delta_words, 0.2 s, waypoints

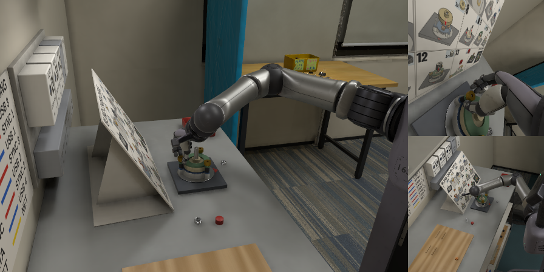R -47 473 840, -6 99 11, -48 -13 87, 27, tips 13 20 104, 20 59 105, 5 59 105, -8 34 55. Base. Camera 546, 2 43 90, 100 -4 0

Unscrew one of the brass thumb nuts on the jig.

R right 0 ccw 1 close 8t500504500i500495500m500496500r501500500 B500500500
